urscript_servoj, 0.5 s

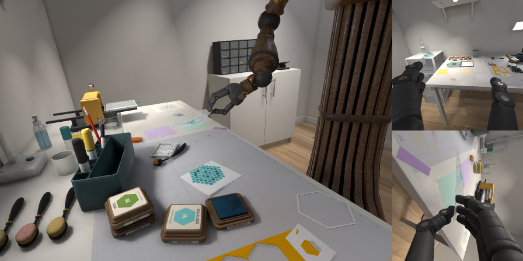R joints -43 25 98 -57 -56 116, 237 -564 818, 44 -78 -45, 22 -39 90, 0, tips 0 -11 145, 23 3 146, 0 3 146, -23 3 147. L joints 6 21 83 106 -38 -6, 665 260 1022, 82 -57 -7, -57 -80 -18, 126, tips 0 76 145, 23 -74 147, 0 -74 147, -23 -74 147. Torso joints 889. Camera 1001 -297 1043, -85 -38 -37, -38 92 -7
servoj([-0.7457, 0.4394, 1.7140, -0.9995, -0.9709, 2.0237]) # right
rq_move(255) # right
set_thumb([0.000, -0.011, 0.145]) # right
set_index([0.023, 0.003, 0.146]) # right
set_middle([0.000, 0.003, 0.146]) # right
set_ring([-0.023, 0.003, 0.147]) # right
servoj([0.0996, 0.3710, 1.4473, 1.8446, -0.6551, -0.1129]) # left
rq_move(0) # left
set_thumb([0.000, 0.076, 0.145]) # left
set_index([0.023, -0.074, 0.147]) # left
set_middle([0.000, -0.074, 0.147]) # left
set_ring([-0.023, -0.074, 0.147]) # left
set_torso([0.889])

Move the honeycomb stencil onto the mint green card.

servoj([-0.7258, 0.4081, 1.6677, -1.0532, -0.9491, 2.0548]) # right
set_thumb([0.000, -0.005, 0.142]) # right
set_index([0.023, -0.001, 0.144]) # right
set_middle([0.000, -0.001, 0.145]) # right
set_ring([-0.023, -0.001, 0.145]) # right
servoj([0.0998, 0.3710, 1.4467, 1.8458, -0.6553, -0.1140]) # left
